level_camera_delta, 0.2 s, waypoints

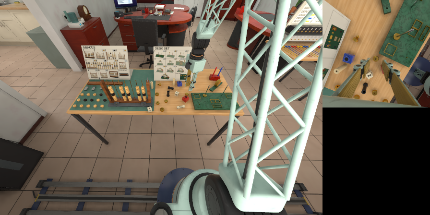R 230 586 688, 1 100 -1, 31 -2 -95, 48. Base. Camera 1447, 0 79 62, 100 0 0

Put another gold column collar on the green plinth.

R500534500502504501500 B500500500
